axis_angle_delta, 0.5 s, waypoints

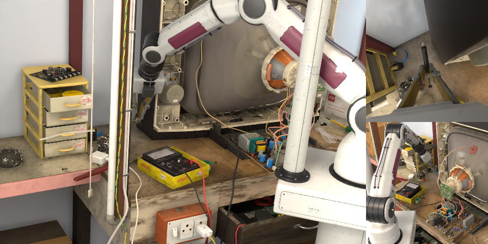R 221 690 862, 36 28 -89, 54 -84 -5, 14. Camera -1488 104 1556, 90 23 -37, 27 -96 7

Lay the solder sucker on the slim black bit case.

position: -9.8 -17.8 0.5; rotation: -0.30 0.24 0.92 25.2; gripper: 0.0
